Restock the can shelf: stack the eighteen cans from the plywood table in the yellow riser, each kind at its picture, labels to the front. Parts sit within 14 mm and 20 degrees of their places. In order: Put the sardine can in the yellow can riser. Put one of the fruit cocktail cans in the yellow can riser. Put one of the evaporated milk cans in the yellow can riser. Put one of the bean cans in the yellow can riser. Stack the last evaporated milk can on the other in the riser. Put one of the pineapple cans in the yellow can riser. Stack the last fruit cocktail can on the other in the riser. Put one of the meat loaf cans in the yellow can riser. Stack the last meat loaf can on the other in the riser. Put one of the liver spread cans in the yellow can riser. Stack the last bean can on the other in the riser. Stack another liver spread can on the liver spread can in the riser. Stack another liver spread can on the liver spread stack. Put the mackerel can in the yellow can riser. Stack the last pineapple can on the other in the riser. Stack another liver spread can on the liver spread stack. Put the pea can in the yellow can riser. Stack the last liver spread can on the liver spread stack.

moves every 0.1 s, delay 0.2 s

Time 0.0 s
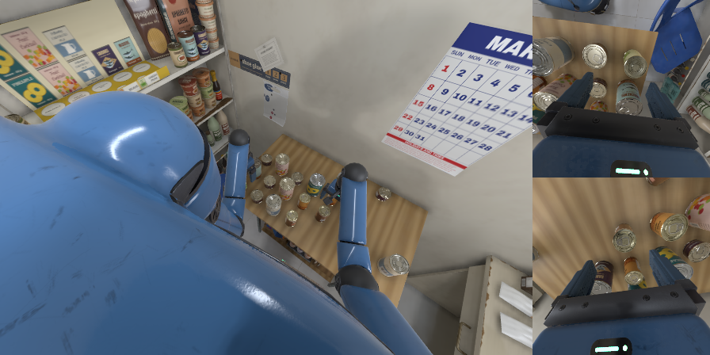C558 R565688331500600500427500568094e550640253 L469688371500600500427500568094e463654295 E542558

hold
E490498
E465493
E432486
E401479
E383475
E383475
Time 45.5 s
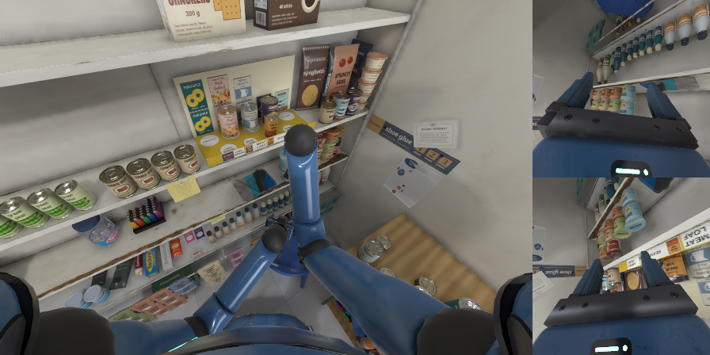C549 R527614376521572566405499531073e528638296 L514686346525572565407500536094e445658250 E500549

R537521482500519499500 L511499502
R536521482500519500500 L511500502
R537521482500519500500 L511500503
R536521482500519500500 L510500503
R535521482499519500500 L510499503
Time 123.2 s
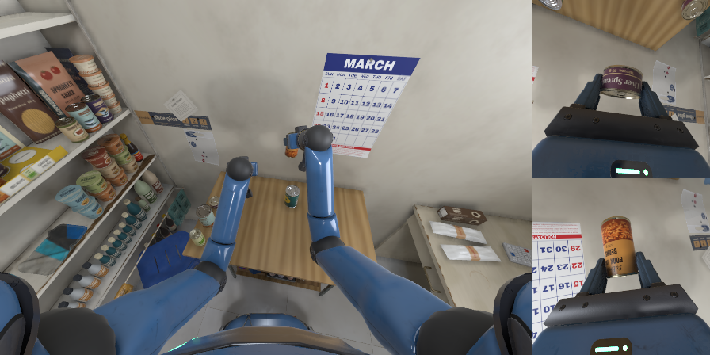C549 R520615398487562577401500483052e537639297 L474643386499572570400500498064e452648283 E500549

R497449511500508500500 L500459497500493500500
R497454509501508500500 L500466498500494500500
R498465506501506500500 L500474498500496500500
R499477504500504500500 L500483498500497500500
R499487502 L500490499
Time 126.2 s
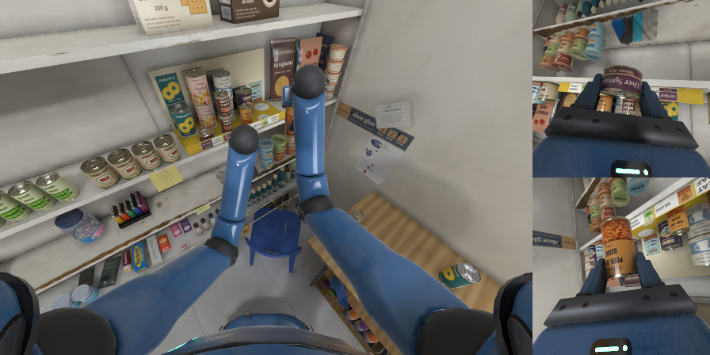C549 R519584405501562579400500501052e532615316 L474618385489572568401501483064e464637297 E500549

B501508516
hold
hold
R503499500 L503498500 B500500500
R498500505 L499493503500498501500
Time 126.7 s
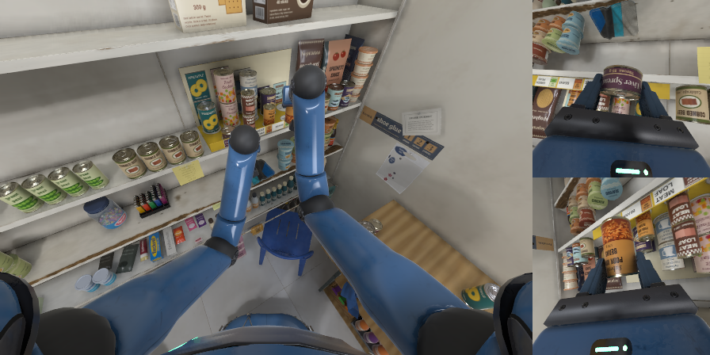C549 R519584405501562579400500501052e529615316 L474618385489572568401501483064e462637297 E500549

R489500513 L491488509500497500500
R480500525 L483483520500496500500
R475501535 L478482530500495500500
R474501541 L475486538500496500500
R475500543 L476493541
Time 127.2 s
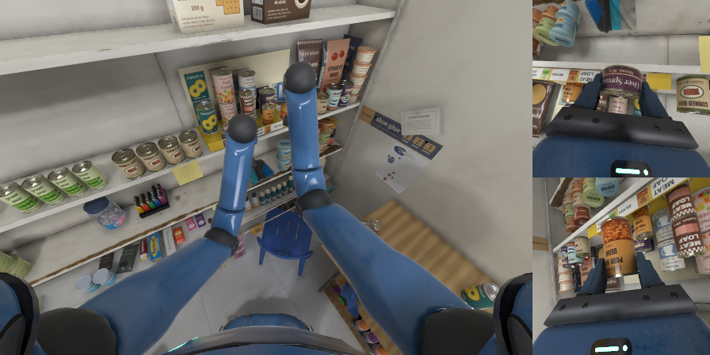C549 R514584412501562579400500501052e526611318 L470614390485572568402500479064e461633302 E500549

R476498542 L477497540501499500500
R478497537 L478498537
R482498528 L482498529
R486499520 L487500520
R491503512 L492505512
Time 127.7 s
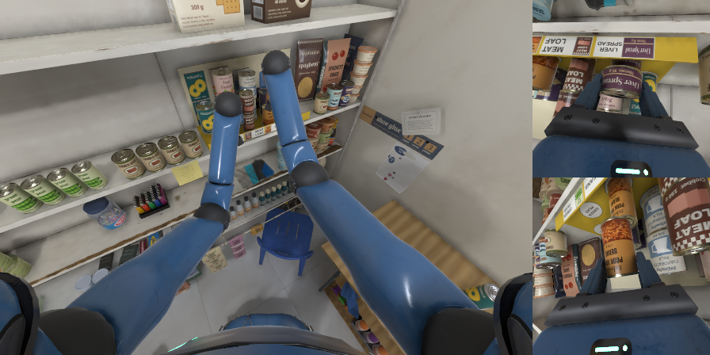C549 R500585436501562579400500501052e520593324 L457610413482572567403500475064e455621314 E500549

R496507506 L497508506
R499508502 L499508502
R501505500 L500505500
R501502499 L501502499
hold
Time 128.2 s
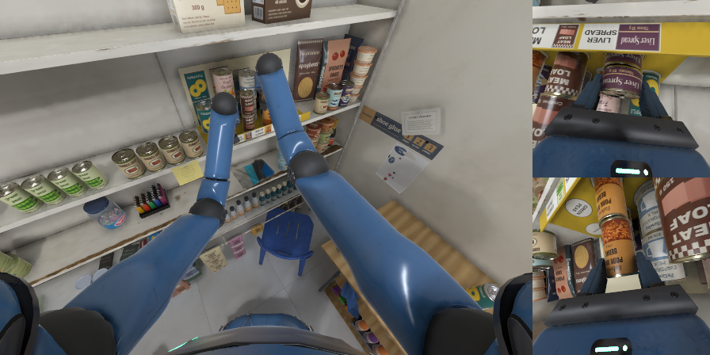C549 R497588441501562579400500501052e519585326 L454614419482572567403500475064e452619316 E500549

L500501499
hold
R500500500500500500515 L500501499500500500515
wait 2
L500501500
hold
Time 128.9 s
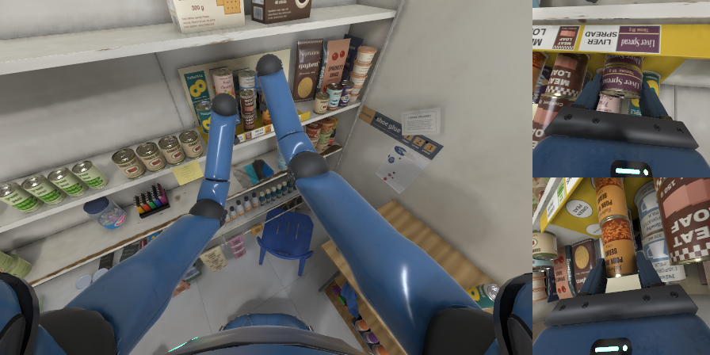C549 R497589442501561579400500501052e519586326 L454614419482571568403500475064e452620316 E500549

hold
R500499499 L500499499
R500498495 L501497495
R500496489 L502495490
R500492480 L505492482
